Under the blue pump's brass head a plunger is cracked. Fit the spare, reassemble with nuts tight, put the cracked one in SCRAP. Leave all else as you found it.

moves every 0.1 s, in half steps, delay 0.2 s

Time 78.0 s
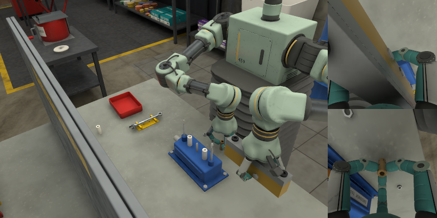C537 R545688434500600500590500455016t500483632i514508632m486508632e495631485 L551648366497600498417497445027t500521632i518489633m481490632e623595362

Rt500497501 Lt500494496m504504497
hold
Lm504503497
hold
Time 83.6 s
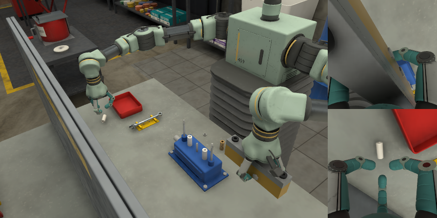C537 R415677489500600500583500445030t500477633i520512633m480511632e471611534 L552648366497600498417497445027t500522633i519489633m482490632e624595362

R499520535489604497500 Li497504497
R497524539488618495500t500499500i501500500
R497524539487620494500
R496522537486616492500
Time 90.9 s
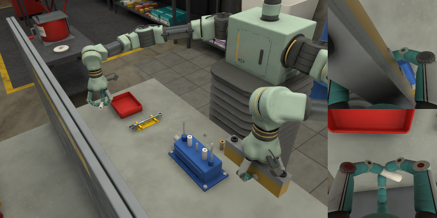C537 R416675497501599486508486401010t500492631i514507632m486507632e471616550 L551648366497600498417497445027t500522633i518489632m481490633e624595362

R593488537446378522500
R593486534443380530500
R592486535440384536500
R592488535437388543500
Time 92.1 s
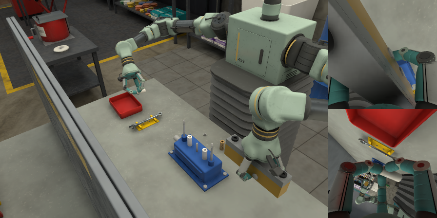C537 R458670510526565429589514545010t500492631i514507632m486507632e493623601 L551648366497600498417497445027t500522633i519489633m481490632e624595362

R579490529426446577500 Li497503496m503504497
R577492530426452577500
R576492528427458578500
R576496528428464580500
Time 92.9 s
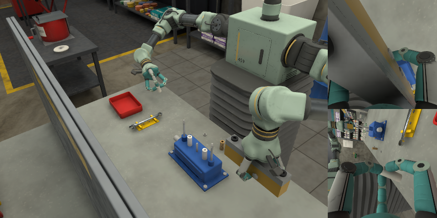C537 R482668517535527410511594532010t500493631i514507632m486508632e505617614 L551648366497600498417497445027t500521633i519489632m481489633e624595362

R510564506 Lt500494495
R505556504t500504497m512497493
R503544505 Li498504498
R504534502
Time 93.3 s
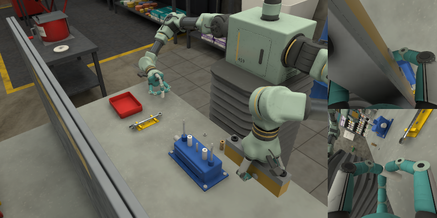C537 R486677518536519409493598518010t500493631i514507632m486508632e506625614 L551648366497600498417497445027t500521633i519489632m481489633e623595362

R502522503
hold
R502504503 Li497504497m503505497
hold
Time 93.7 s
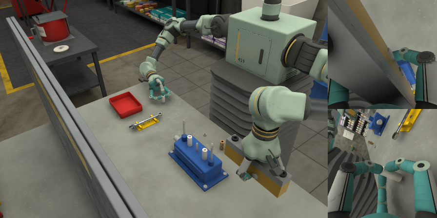C537 R486683518536519409493598518010t500493631i514507632m486508632e506630612 L551648366497600498417497445027t500521633i519489633m482489633e623595362

hold
hold
hold
hold
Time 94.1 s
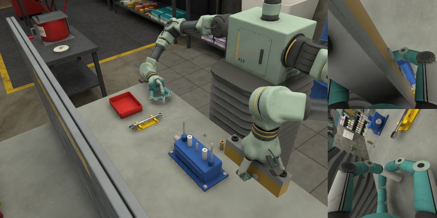C537 R486684518536519409493598518010t500493631i514507632m486508632e506631612 L551648366497600498417497445027t500521633i519489633m481489633e624595362

R499498503 Lm503504496
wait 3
Rt500503497i490497494m511497493
Rt500502499i495499497m506499497
Rt500499500i499500500m500500501
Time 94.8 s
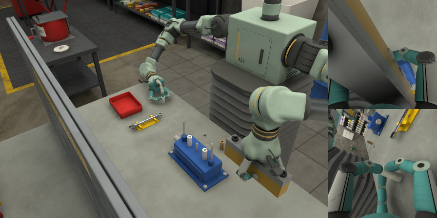C537 R486684518536519409493598518010t500493631i514507632m486508632e506631612 L551648366497600498417497445027t500521633i519489633m481489633e624595362

Rt500498500i501501500m499501500
Rt500497500i502502500m498501500
Rt500496500i503502500m497502499
Rt500488501i508505500m492505500
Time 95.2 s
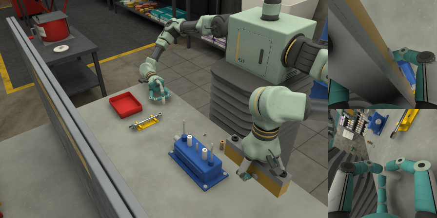C537 R486684518536519409493598518013t500491631i515508632m484508633e506631612 L551648366497600498417497445027t500521633i519489633m481489633e624595362

Rt500488501 Li497504496
Ri503502500m497502500
Ri499500500m501500500
Rm503499500
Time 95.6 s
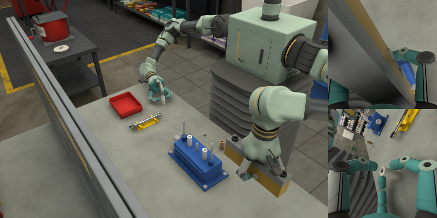C537 R486684518536519409493598518031t500480632i522512632m478512633e506631612 L551648366497600498417497445027t500521633i519489633m481489633e624595362

Li497503497m503505496
R502496503 Lt500494496
hold
hold
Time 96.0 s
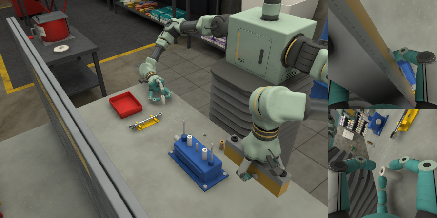C537 R486684518536519409493598518030t500477632i520511632m480512633e506631612 L551648366497600498417497445027t500521633i518489632m481489633e623595362

R500494507 Lt500494495
R497488515 Lm503504496
R493484527
R488484539 Li498504498
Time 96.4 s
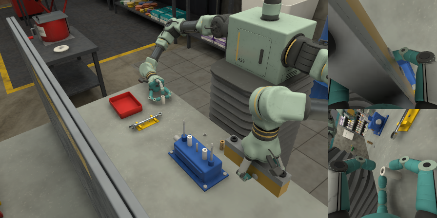C537 R486684518536519409493598518030t500477632i520511632m480512632e506631612 L551648366497600498417497445027t500522633i518489632m481490633e623595362

R484480548
R481474552
R485454546
R491432533 Lt500493494m503503496
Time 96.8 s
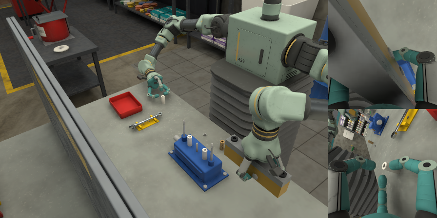C537 R484682524536519409493598518030t500477632i520511632m480512632e506628613 L551648366497600498417497445027t500522633i519489633m481490632e623595362

R498418517507500500500
R503416505518502499500
R505432497534504499500 Li498504497
R508454493548506500500 Lm503504497
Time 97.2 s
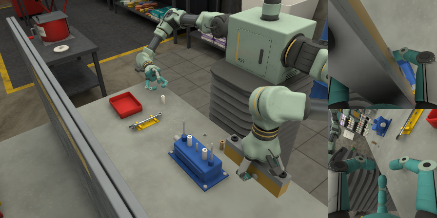C537 R482672528536521409493598520030t500477632i520511632m480512632e506619615 L551648366497600498417497445027t500522633i519489633m481489632e623595362

R508474491557508499500
R508486491562510499500
R508494491563514501500
R508498491564516503500
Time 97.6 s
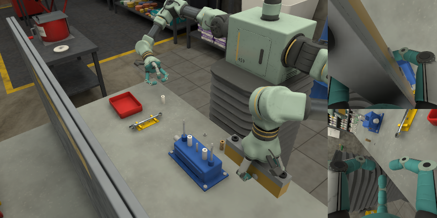C537 R483666527533543416495590544030t500477632i520511632m480512632e507604617 L551648366497600498417497445027t500522633i519489633m481489632e623595362

R508500491563518505500
R507502489563522505500e476464474 Li498504496
R506504490564524507500
R506504490563526510500 Lm503504497
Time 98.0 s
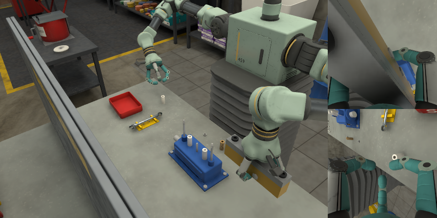C537 R484667525527570434498569572030t500477632i520511632m480512632e507596616 L551648366497600498417497445027t500522633i519489633m481489632e623595362

R507506489562526511500
R510508485560524512500 Li498503497
R512512484558524513500
R513516483556526514500
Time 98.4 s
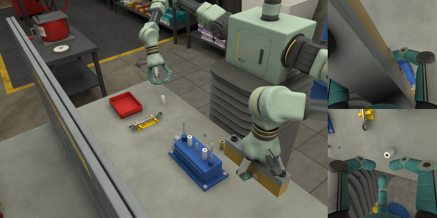C537 R484669524516590459506541591030t500477632i520511632m480512632e501584608 L551648366497600498417497445027t500522633i519490632m481489632e623595362

R512528484553526516500e440412311 Li498503498
R511540487548524516500e441458324
R508540491537518513500e450492365 Lm503504498
Li497503498
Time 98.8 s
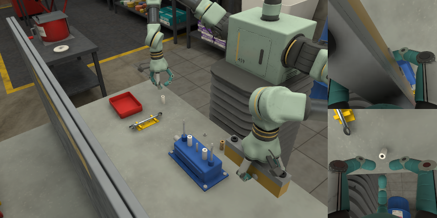C537 R485672522505599487517512598030t500477632i520511632m480512632e491563581 L551648366497600498417497445027t500522633i519489632m481489632e623595362

hold
Lm503504497
R501500506501502502500
hold
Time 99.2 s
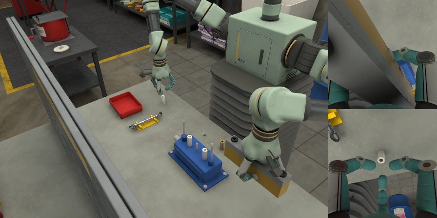C537 R485677521500600500522500597030t500477632i520511632m480512632e485562565 L551648366497600498417497445027t500522633i519489633m481489634e624595362

hold
Lm503504496
Li498504497
Lm504504495
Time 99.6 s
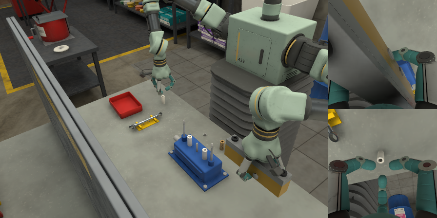C537 R485677521500600500523500597030t500477632i520511632m480512632e485562565 L552648366497600498417496445027t500521633i519489633m481489634e624595362

hold
hold
Li497504497
Lm503505496
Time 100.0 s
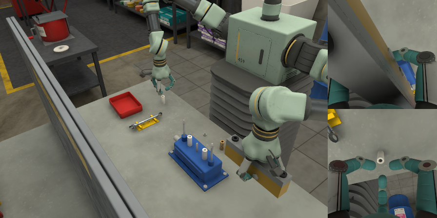C537 R485677521500600500523500597030t500477632i520511632m480512632e485562565 L551648366497600498417497445027t500522633i519489633m482489633e624595362

Lt500494494
R501498506
hold
Lm503504496
R502502503 Li497504496
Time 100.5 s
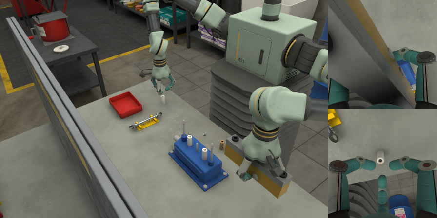C537 R485677521500600500523500597030t500477632i520511632m480512632e485562565 L551648366497600498417497445027t500522633i519489633m482489632e624595362

R502518499e483528498
R502534496e473548497
R501546497
R500546500
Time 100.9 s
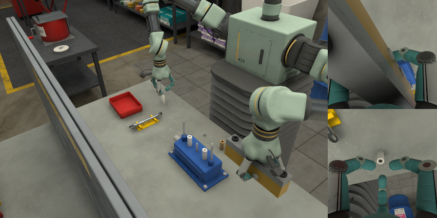C537 R485678521500600500523500597030t500477632i520511632m480512632e485563565 L552648366497600498417497445027t500522632i518490632m482489632e624595362

R501544502 Lt500493495
R504536502
R504524502 Li498503497
R502512503
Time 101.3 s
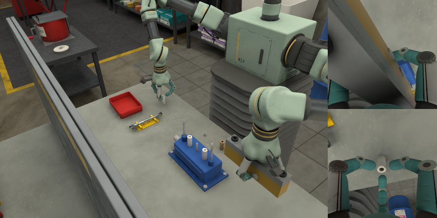C537 R485686520500600501523500597030t500477632i520511632m480512632e481570564 L551648366497600498417497445027t500522632i518490632m482489632e624595362

hold
Lm502504497
Lt500494495
hold
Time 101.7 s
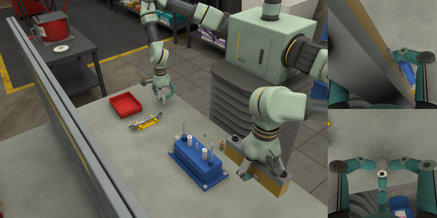C537 R485688520500600500523500597030t500477632i520511632m480512632e479573563 L551648366497600498417497445027t500521632i519489632m481489632e624595362

Rt500504500i496498500m504497500
hold
Rt500504500i496498500m504497500 Li497504498
Rt500504500i496498500m504498500
Ri496498500m504498500 Lt500494496
Rt500503500i496498500m504498500
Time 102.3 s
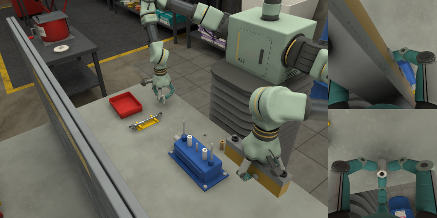C537 R485688520500600500523500597022t500481632i517510632m484509633e479573563 L551648366497600498417497445027t500521632i519489632m481489632e624595362

Rt500504500i496498500m504498500 Lm503504497
Rt500499500i499500500m501499500
Rt500502498i496498497m505497496 Li497504496
Rt500505496i492495494m509495493
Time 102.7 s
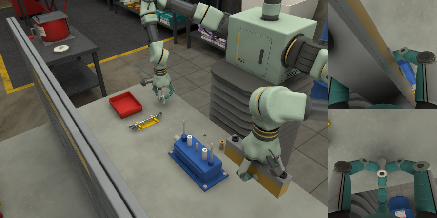C537 R485688520500600500523500597015t500484633i513508633m487508633e479573563 L551648366497600498417497445027t500522633i519489633m481489632e624595362

R502496503t500508495i490494492m511494492
R502488503m509494493
R502474503 Li498503497
R503448505t500505497i492496495m507495495e519468521
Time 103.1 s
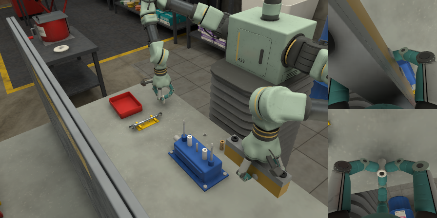C537 R485688520500600500523500597013t500485632i512507632m488507632e479573563 L551648366497600498417497445027t500522633i518489633m481489633e624595362

R502424503t500504497i494497496m505496496e529462539
R502408503e536454546 Lt500494495
R503402505e541448543
R503400505
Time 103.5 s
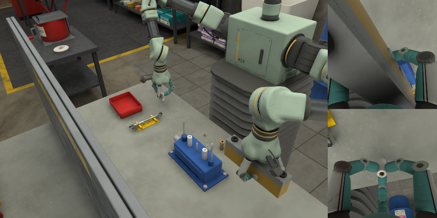C537 R485682520500600500523500597012t500485632i512506632m488507632e482569566 L551648366497600498417497445027t500522633i519489633m481489633e624595362

R503406505
R502432503
R502460503 Li498504497
hold
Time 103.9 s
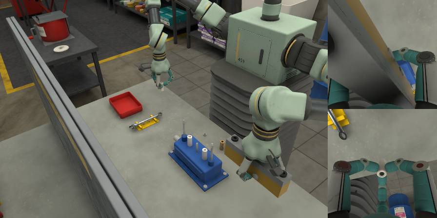C537 R485667520499600500523500597013t500484631i512506631m488507632e489561573 L552648366497600498417497445027t500522633i519489633m481489633e624595362

hold
hold
Lt500493495
Lt500493494
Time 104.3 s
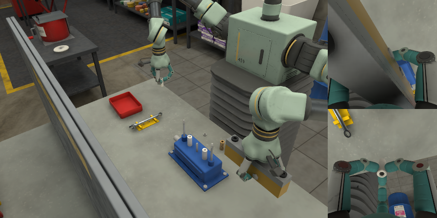C537 R485662520500600500523500597013t500484631i512506631m488507632e491558575 L551648366497600498417497445027t500522633i519489633m481489633e624595362

R500496509500502500500
R496494514499506498500
R492490523499512498500
R485484534499520498500e511512540
R483478547500528500500e517516555
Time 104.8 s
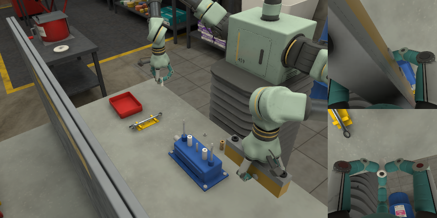C537 R485662521500600500525500597013t500484631i512506631m488507632e491558575 L551648366497600498417497445027t500521633i519489633m481489633e624595362

R479474556500534500500e523520568
R479472565500542500500e528524574 Lm503505497
R479470572499548498500e533530578 Li498504496
R482472577501554497500e536538583
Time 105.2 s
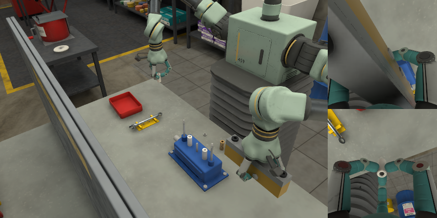C537 R482659527501600500539500592013t500484631i512506631m488507632e495560584 L551648366497600498417497445027t500521633i519489633m481489633e624595362

R487476579501560497500e536548583 Lt500494494
R494482577501564497500t500505497i493497495m506495495e535560581
R499488574501568497500t500506497i492496495m507494495e536570579 Li498504497
R505494566500570496500t500507496i491496494m508494494e530584573 Lt500494495
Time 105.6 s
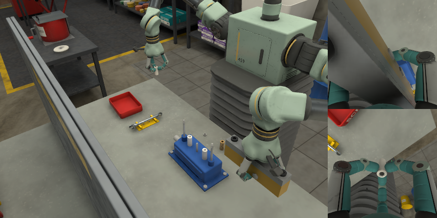C537 R479655538502600499564499577013t500484631i512506631m488507632e501566598 L551648366497600498417497445027t500521633i519489632m481489633e624595362

R511500556500570496500e523600565 Li498504498m503504496
R516508539500570496500e513614555
R518514524498570497500e504626539
R520516507498564497500e491634521 Li497503498
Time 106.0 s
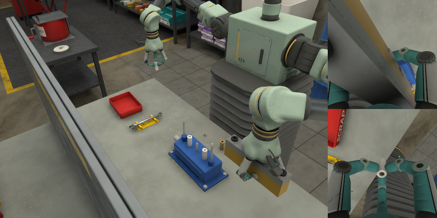C537 R479654548503600498588498548012t500485631i512507631m488506632e507579611 L551648366497600498417497445027t500522632i519490632m481489633e624595362

R520514495499552498500e481630506
R518510487499542498500e478612494
R518508483499538498500e472594484
R518506476499536498500e470580476
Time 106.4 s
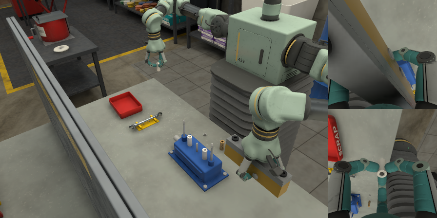C537 R482657548504600496599497517012t500485631i512507631m488506632e507599616 L551648366497600498417497445027t500522632i519489633m481489633e623595362

R520504466499534498500e463574468
R517498458497532499500
R518494451497530499500 Li497504497
R517488449496528498500
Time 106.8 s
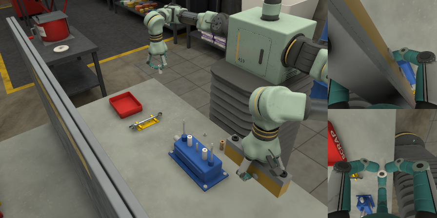C537 R484658543504600494600496497012t500485631i512507631m488506632e503611614 L551648366497600498417497445027t500521632i519489633m481489633e623595362

R515486450496526498500 Lt500494496
R514484453497522499500
R513484458497518499500
R512482465497514499500 Li497504496
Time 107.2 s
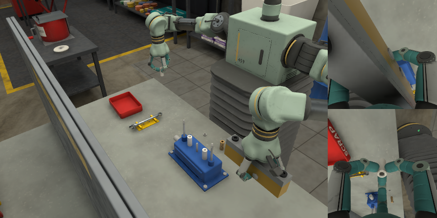C537 R486656534504600492598495482012t500485631i512507631m488506632e496621606 L551648366497600498417497445027t500522633i519489633m481489633e624595362

R510484473497510499500
R508488482500508500500
R506492490
hold
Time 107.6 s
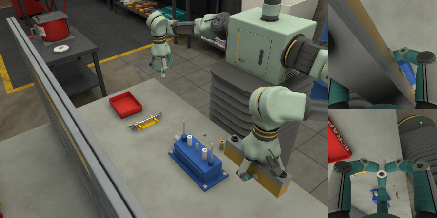C537 R488654528503600491596494474012t500485631i512507631m488506632e491625599 L551648366497600498417497445027t500522633i518489633m481489633e624595362

Lt500493495i498503497
hold
hold
hold
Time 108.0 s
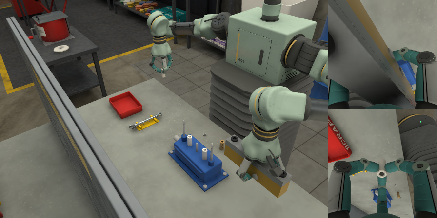C537 R488654527503600491596494473012t500485631i512507631m488506632e489625596 L551648366497600498417497445027t500522633i518489632m481489633e624595362

Li498504497
R506494483497502499500
R521486435497504499500e454500423
R533478389499506498500e426488374 Lm503505496
R542474356500506500500e415470335
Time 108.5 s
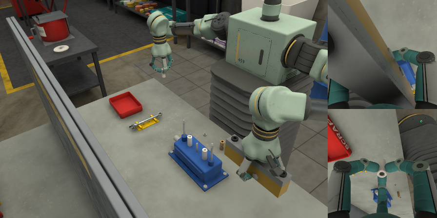C537 R489653526503600491596494472012t500485631i512507631m488506632e489625596 L551648366497600498417497445027t500521633i519489632m481489633e624595362

R544470343500506500500e422454323 Lt500494495
R545470341500506500500e438452314
R546468342500508500500e455452312
R549470343500508500500
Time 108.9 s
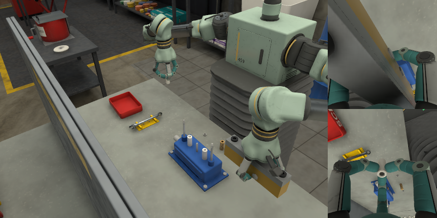C537 R494650504504600491595494469012t500485631i512507631m488506632e477622574 L551648366497600498417497445027t500521633i519489632m481489633e623595362

R549470343498508501500e487464316
R548470341498508501500e501460324
R546470342498508501500
R546470342
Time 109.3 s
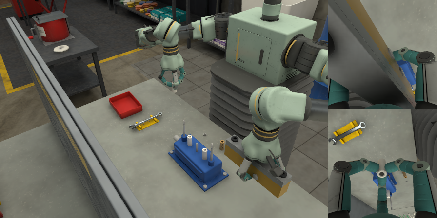C537 R501646478503600491594494465012t500485631i512507631m488506632e471615545 L552648366497600498417497445027t500521633i519489632m481489633e624595362

R546470342499506498500
R546472342499508498500
R547486344500508500500
R546512347504508502500
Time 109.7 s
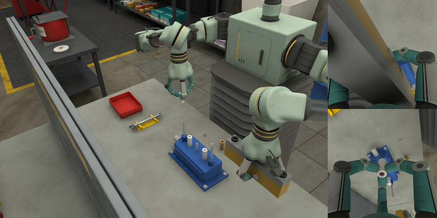C537 R508642452504600492592494462012t500485631i512507631m488506632e474609518 L551648366497600498417497445027t500521633i519489632m481489633e624595362

R543544353507508505500
R539576367512508505500
R532582394511506507500
R521562435507504505500i491495494e553516435
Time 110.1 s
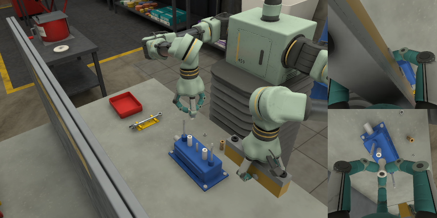C537 R514644428503600495590496458012t500485631i512507631m488506632e484605495 L552648366497600498417497445027t500521633i519489632m481489633e623595362

Re530508464 Li497504498m502504496
hold
hold
Rt500504498i494496496m505496497 Lt500494494
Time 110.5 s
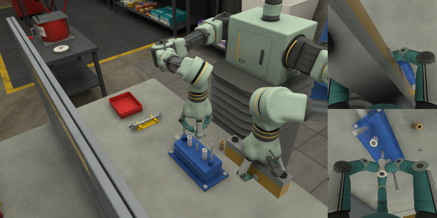C537 R517654416500600500589500455012t500485631i512507631m488506632e493608483 L552648366497600498417497445027t500521633i519489633m481489632e623595362

hold
hold
Li498504497m503504497
R502494503 Lt500494495i498504496
